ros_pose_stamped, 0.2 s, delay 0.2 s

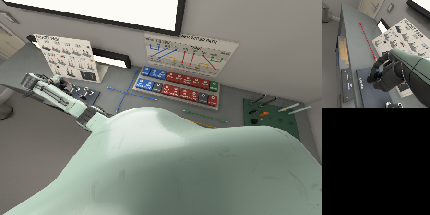R 708 486 989, 0 0 -100, 98 18 0, 11, tips 5 35 148, 33 78 150, 8 53 87, -13 49 78. Base. Camera 87 -19 1641, 38 -14 -91, -34 -94 0
pose: {position: {x: 0.7077, y: 0.4863, z: 0.9893}, orientation: {x: 0.641, y: 0.768, z: 0.001, w: 0.000}}
gripper: {position: 0.0112}
thumb: {thumb_x: 0.0052, thumb_y: 0.0350, thumb_z: 0.1484}
index: {index_x: 0.0327, index_y: 0.0777, index_z: 0.1503}
middle: {middle_x: 0.0085, middle_y: 0.0530, middle_z: 0.0875}
ring: {ring_x: -0.0133, ring_y: 0.0493, ring_z: 0.0781}
base: {forward: 0.0000, left: 0.0000, turn_left: 0.000}

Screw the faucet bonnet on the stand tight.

pose: {position: {x: 0.7074, y: 0.4862, z: 0.9901}, orientation: {x: 0.641, y: 0.768, z: 0.001, w: 0.001}}
gripper: {position: 0.0012}
thumb: {thumb_x: 0.0211, thumb_y: 0.0381, thumb_z: 0.1476}
index: {index_x: 0.0216, index_y: 0.0750, index_z: 0.1493}
middle: {middle_x: 0.0085, middle_y: 0.0529, middle_z: 0.0868}
ring: {ring_x: -0.0133, ring_y: 0.0493, ring_z: 0.0774}
